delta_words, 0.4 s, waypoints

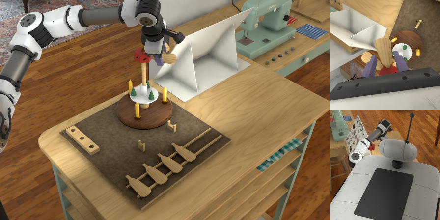R 1 677 1096, 18 89 41, -17 44 -88, 46. Base. Camera 947, 1 64 77, 100 -2 0

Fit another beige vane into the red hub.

R right 2 up 13 near 24 tipnear 1 cw 2 tipleft 1 open 3 B500500500
